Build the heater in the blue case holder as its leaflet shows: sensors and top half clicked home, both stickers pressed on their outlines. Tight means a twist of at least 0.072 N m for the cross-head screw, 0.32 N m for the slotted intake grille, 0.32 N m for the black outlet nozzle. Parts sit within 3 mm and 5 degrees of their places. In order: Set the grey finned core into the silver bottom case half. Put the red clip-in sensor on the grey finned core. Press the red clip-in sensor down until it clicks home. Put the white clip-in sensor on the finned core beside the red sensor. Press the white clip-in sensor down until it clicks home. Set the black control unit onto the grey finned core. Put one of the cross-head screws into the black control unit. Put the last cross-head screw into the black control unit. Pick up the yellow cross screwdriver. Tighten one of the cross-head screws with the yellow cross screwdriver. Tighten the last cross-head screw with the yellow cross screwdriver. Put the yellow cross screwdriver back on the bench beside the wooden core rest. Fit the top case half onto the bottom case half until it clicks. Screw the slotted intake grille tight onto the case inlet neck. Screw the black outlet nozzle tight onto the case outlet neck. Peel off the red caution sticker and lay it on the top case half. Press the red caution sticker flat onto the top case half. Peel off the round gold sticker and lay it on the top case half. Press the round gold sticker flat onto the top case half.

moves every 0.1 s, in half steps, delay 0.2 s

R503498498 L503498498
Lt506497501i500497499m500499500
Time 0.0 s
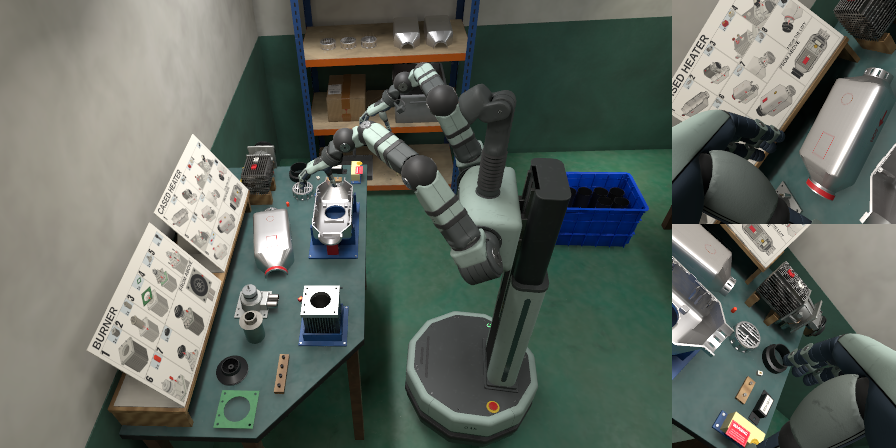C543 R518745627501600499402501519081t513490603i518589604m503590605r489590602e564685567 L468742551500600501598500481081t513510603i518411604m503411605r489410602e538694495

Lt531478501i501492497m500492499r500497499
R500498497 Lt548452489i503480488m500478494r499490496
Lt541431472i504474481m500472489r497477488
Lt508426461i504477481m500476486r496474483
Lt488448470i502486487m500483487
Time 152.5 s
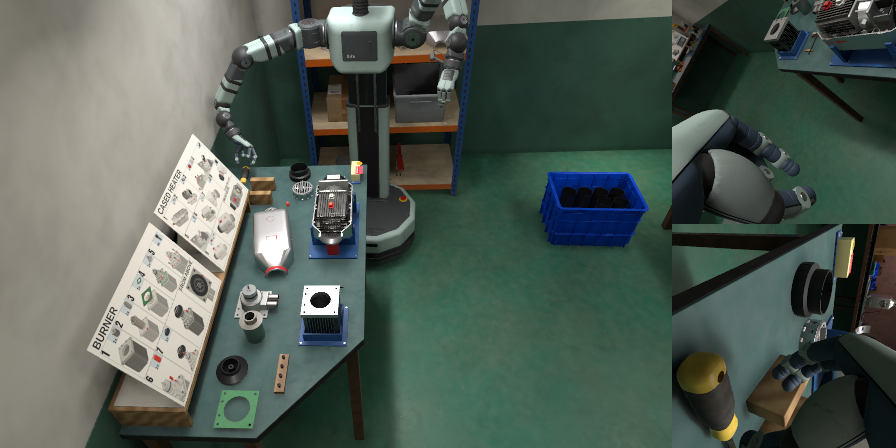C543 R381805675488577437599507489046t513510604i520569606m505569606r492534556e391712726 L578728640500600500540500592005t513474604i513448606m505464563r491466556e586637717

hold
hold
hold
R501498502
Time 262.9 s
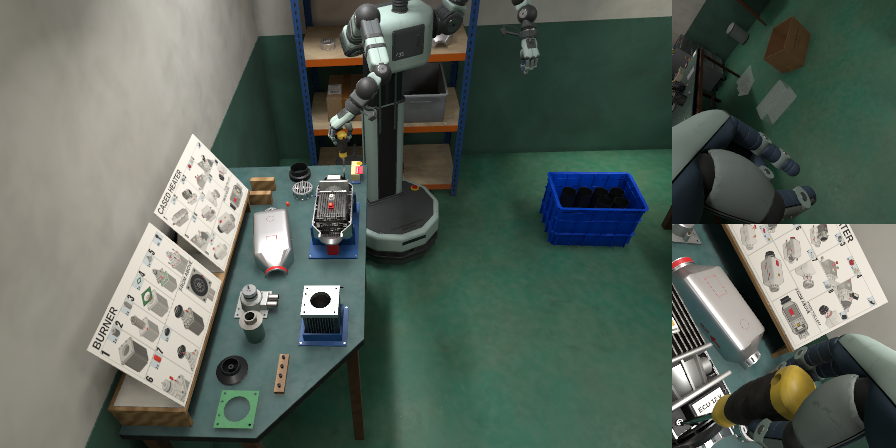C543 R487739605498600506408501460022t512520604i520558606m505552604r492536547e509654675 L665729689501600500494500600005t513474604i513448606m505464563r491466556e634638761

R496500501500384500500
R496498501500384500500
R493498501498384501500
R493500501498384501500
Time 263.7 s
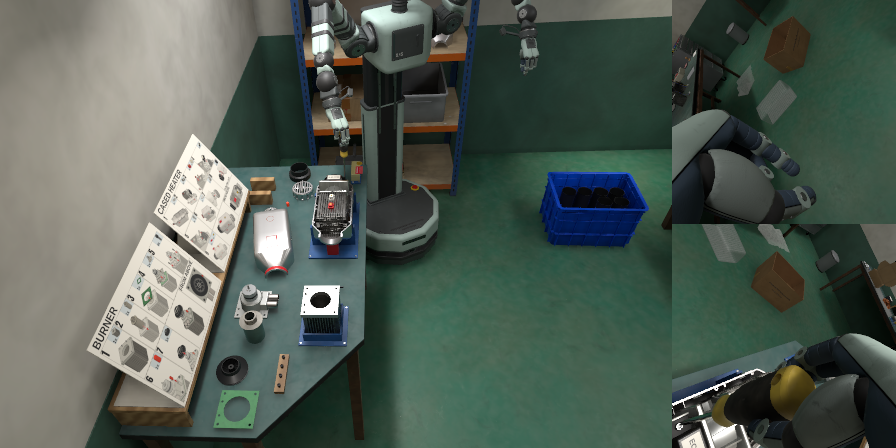C543 R488739604496600498555500416022t512520604i520558606m505552604r492536547e473654684 L664729689501600500494500600005t513474604i513448606m505464563r491466556e634638761

R498500501500384503500
R495500504500414503500
R494500505500462500500
hold
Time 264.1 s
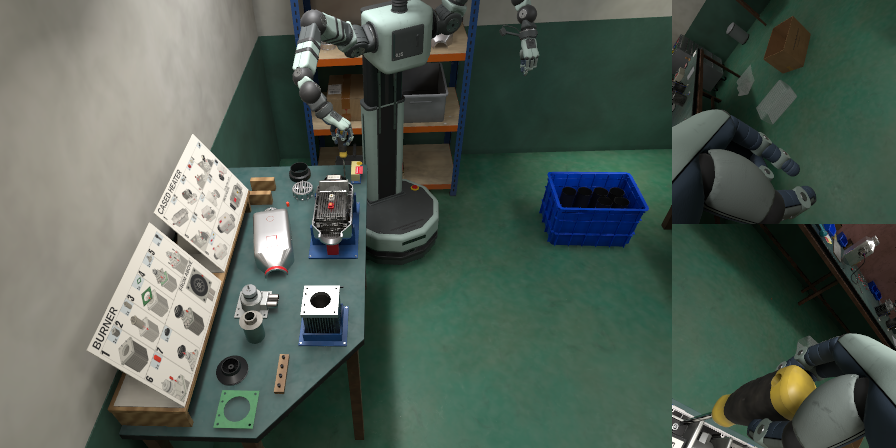C543 R488739603499600494599501486022t512520604i520558606m505552604r492536547e468671673 L664729689501600500494500600005t513474604i513448606m505464563r491466556e634638761

R501496507500500500500
hold
R501500507
R500500510
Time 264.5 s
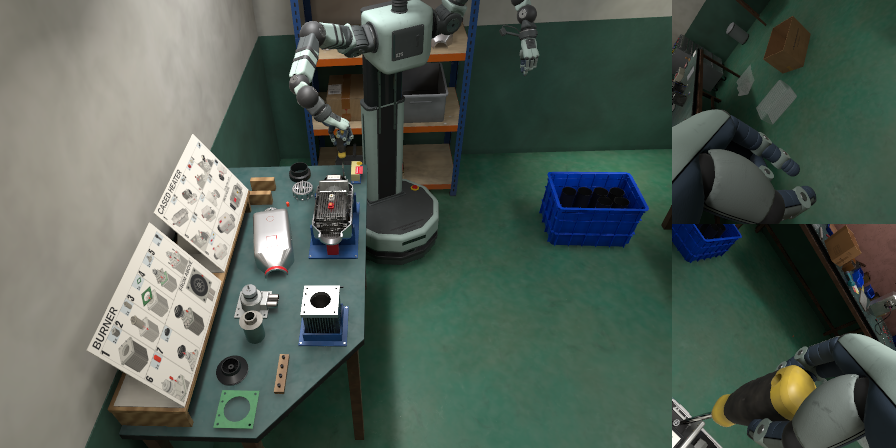C543 R487739604500600494600500495022t512520604i520558606m505552604r492536547e467672672 L664729689501600500494500600005t513474604i513448606m505464563r491466556e634638761

R500500510
hold
R501500504
R501504504
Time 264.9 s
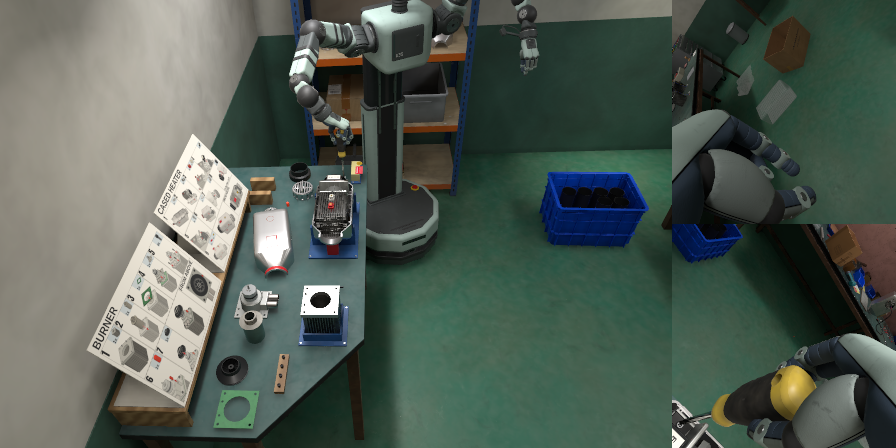C543 R487740605499600495600500495022t512520604i520558606m505552604r492536547e467671673 L664729689501600500494500600005t513474604i513448606m505464563r491466556e634638761

R501508504
R501510504
R502510503500530500500
R502510503502578499500e506440536
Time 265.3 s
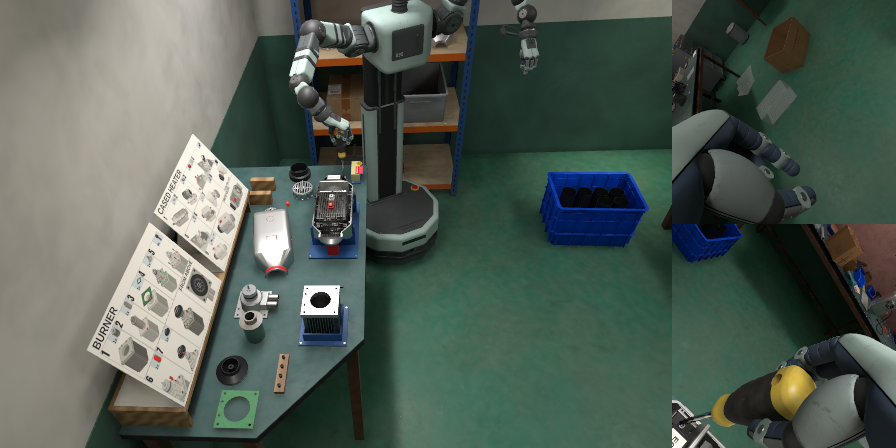C543 R487741605500600494600500495022t512520604i520558605m505552604r492536547e467671673 L664729689501600500494500600005t513474604i513448606m505464563r491466556e634638761

R501508504503608500500e511422553
R497508505503616500500e522430547
R495508504502618499500
R497508502500620500500
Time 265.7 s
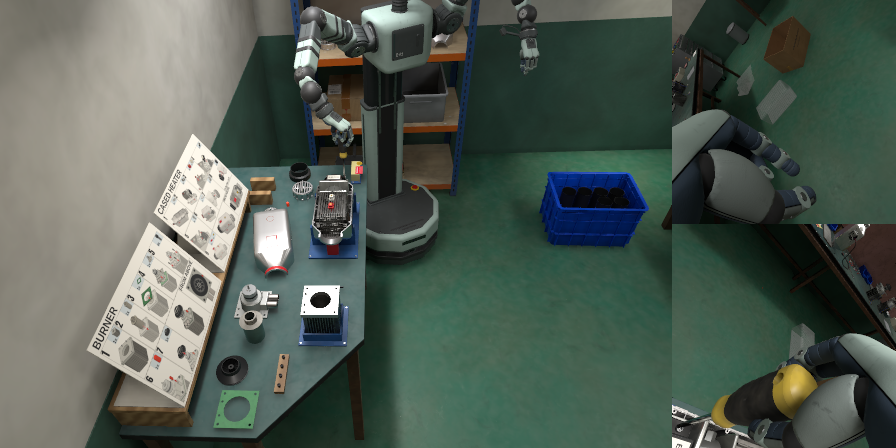C543 R488741605497600496581500441022t512520604i520558605m505552604r492536547e470657682 L664729690501600500494500600005t513474604i513448606m505464563r491466556e634638761

R500508503501618502500
R500508503500618500500
R500508503500618500500
R500508503502618499500
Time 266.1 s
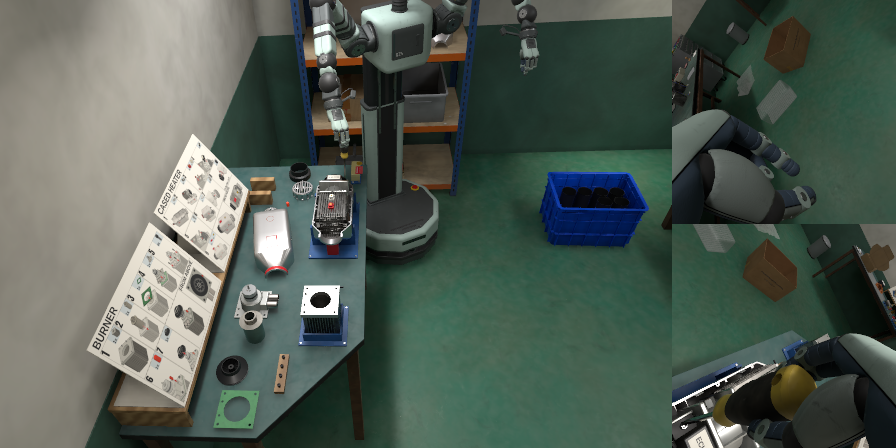C543 R488741605495600500507501400022t512520604i520558605m505552604r492536547e485648684 L665729689501600500494500600005t513474604i513448606m505464563r491466556e634638761

R500508500502618499500
R498508501500620500500
R498508501500620500500
R497508502502618499500
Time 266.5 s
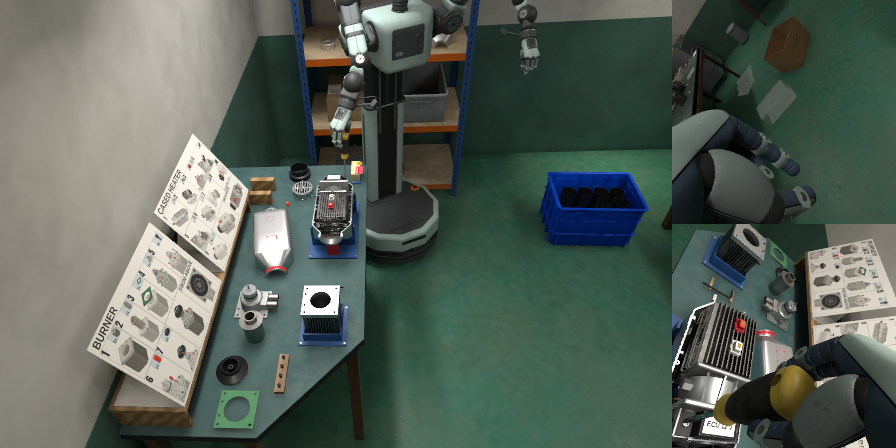C543 R488741605497600504428501430022t512520604i520558605m505552604r492536547e506653675 L665730689501600500494500600005t513474604i513448606m505464563r491466556e634638761

R497508502502610499500
R498508504502598499500
R500508503500584497500
R504508502500554497500
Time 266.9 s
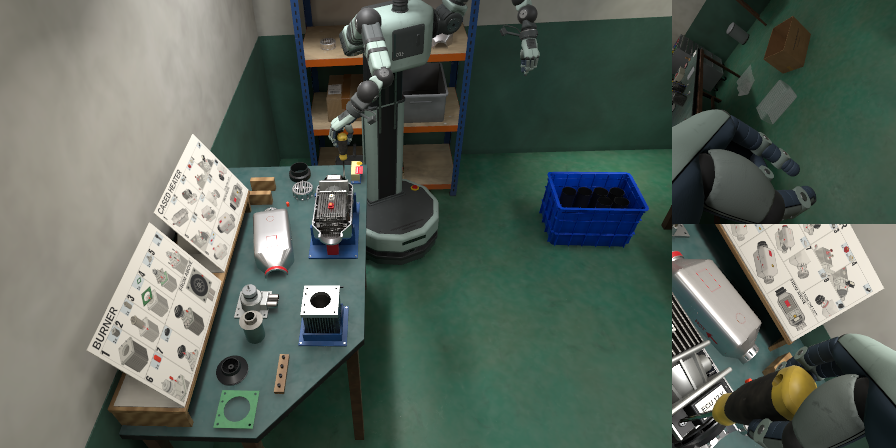C543 R487741604500600505400500507022t512520604i520558605m505552604r492536547e519672664 L665730689501600500494500600005t513474604i513448606m505464563r491466556e634638761

R504508502502522499500
hold
hold
hold
